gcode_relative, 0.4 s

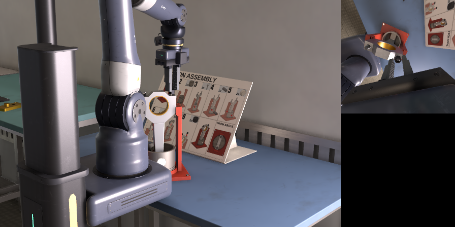R 339 79 287, -1 1 -100, 100 7 -1, 24. Base. Camera -855 -1075 624, 69 68 -25, 70 -72 0

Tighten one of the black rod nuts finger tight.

G91 G1 X-0.6 Y0.2 Z-0.6 A-0.1 B-0.3 C47.8 S18.6
